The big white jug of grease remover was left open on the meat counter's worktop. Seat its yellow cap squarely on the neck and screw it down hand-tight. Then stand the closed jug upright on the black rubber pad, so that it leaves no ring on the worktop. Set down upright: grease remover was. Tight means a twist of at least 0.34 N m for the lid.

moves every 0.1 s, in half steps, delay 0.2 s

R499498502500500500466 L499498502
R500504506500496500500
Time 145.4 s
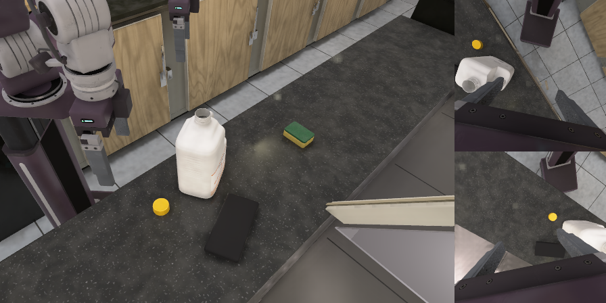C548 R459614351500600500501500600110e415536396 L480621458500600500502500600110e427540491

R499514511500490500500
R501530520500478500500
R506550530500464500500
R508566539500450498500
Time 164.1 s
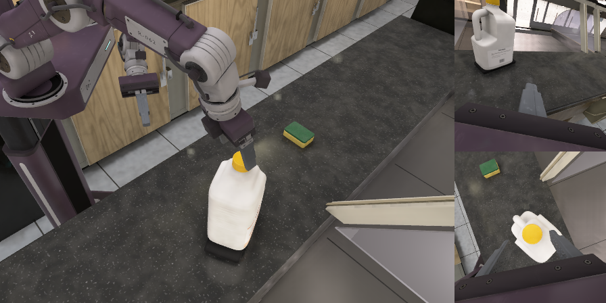C548 R516629371524596516557499418080e444558390 L455665427526542413404500472000e453576477

R468464512
R485484506499500504500
hold
hold
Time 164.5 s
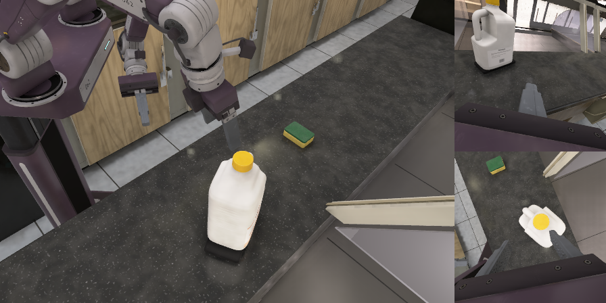C548 R508618374522597514557499418080e437550394 L455665427526542413404500472000e453576477

hold
R495496505
hold
hold
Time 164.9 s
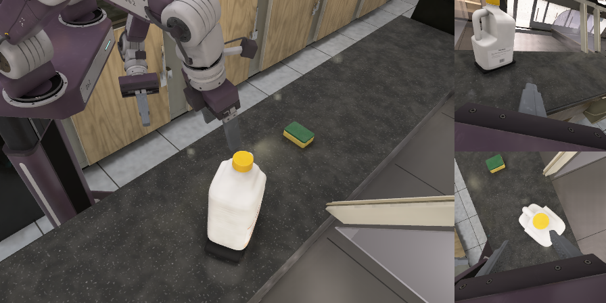C548 R508618374520597514557500418080e437550394 L455665427526542413404500472000e453576477

hold
hold
hold
hold
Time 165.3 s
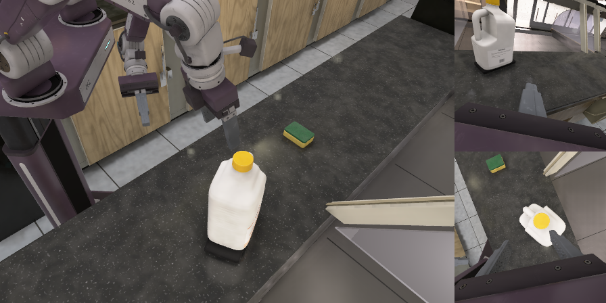C548 R508618374520597514557500418080e437549394 L455665427526542413404500472000e453576477

hold
hold
hold
hold
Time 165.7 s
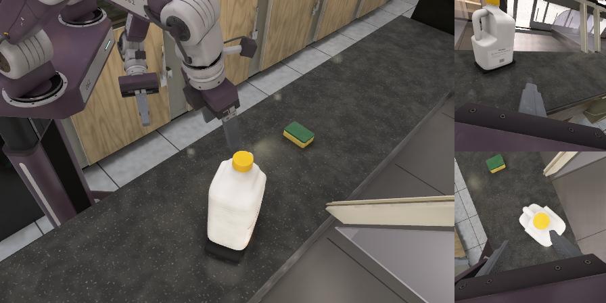C548 R508618374520597514557500418080e437549394 L455665427526542413404500472000e453576477

hold
hold
hold
hold
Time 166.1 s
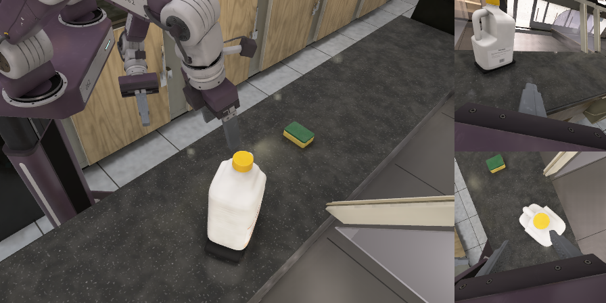C548 R508618374520597514557500418080e437549394 L455665427526542413404500472000e453576477

done
